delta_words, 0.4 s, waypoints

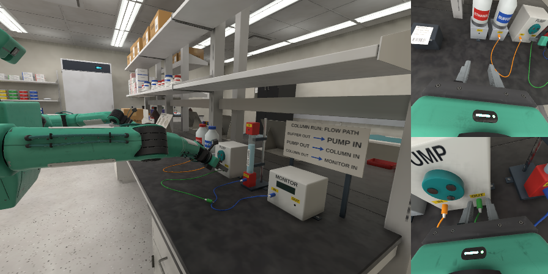R 102 339 960, 71 57 41, 50 0 -86, 30. L -359 199 1177, 79 53 29, 35 0 -94, 43. Base. Camera 1293, 0 18 98, 100 -2 0

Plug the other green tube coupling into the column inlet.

R left 29 up 18 near 20 cw 1 L down 1
